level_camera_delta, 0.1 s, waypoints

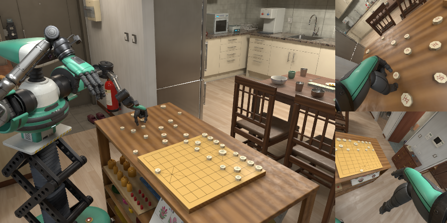R -288 323 925, 0 100 0, 93 0 -37, 96, tips 15 -12 123, 21 106 124, 4 106 125, -13 107 122, -28 104 102. L -169 709 1479, 1 100 0, -74 0 -68, 23, tips 15 -20 125, 15 -73 125, 7 -44 74, -10 -41 66, -21 -39 60. Base. Camera 751, -1 40 92, 100 2 0

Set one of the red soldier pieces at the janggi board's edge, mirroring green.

R500500500500500500500 L508511505500500500501t500500500i500500500m500500500l500500500 B500500500
